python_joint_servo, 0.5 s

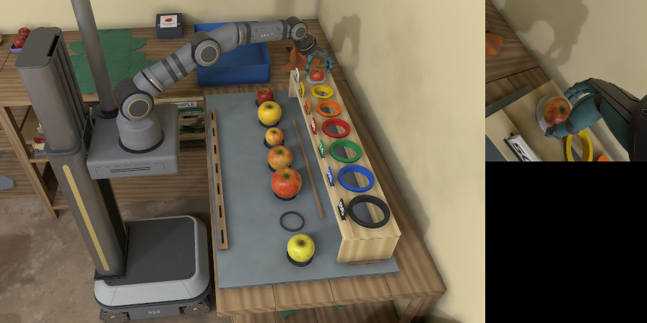R joints -21 58 -8 38 2 47 8, 686 208 159, 0 0 -100, 98 18 0, 66, tips 13 0 105, 18 79 106, 4 79 105. Torso joints 513. Base. Camera 279 -1105 1028, 7 71 -70, 99 -10 0
arm.servo_j([-0.372, 1.013, -0.138, 0.662, 0.032, 0.827, 0.147])
arm.gripper.move(0.066)
arm.move_thumb(0.013, 0.000, 0.105)
arm.move_index(0.018, 0.079, 0.106)
arm.move_middle(0.004, 0.079, 0.105)
torso.move(0.513)
base.move(0.000, 0.000, 0.000)

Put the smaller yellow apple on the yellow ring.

arm.servo_j([-0.281, 0.630, -0.098, 1.078, 0.155, 0.799, -0.152])
arm.gripper.move(0.079)
arm.move_thumb(0.013, -0.007, 0.104)
arm.move_index(0.018, 0.085, 0.105)
arm.move_middle(0.004, 0.086, 0.105)
